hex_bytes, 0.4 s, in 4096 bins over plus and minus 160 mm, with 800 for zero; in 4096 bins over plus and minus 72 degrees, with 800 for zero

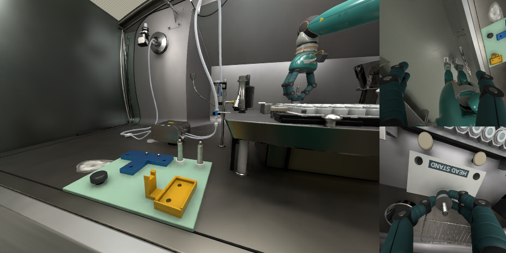R 420 -14 509, -5 100 -2, -100 -5 0, 20, tips 0 -19 144, 12 17 145, -12 18 146. L -338 -157 -22, 0 100 0, 71 0 71, 126, tips 0 75 145, 12 -74 147, -12 -74 147. Base. Head -45 12. Camera 1091, 0 21 98, 100 0 0

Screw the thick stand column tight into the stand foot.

8097FD7FD7FE7ED99CF678008008008008008008007F57F0800800800800800800000800800800800800800800800800800800800800800
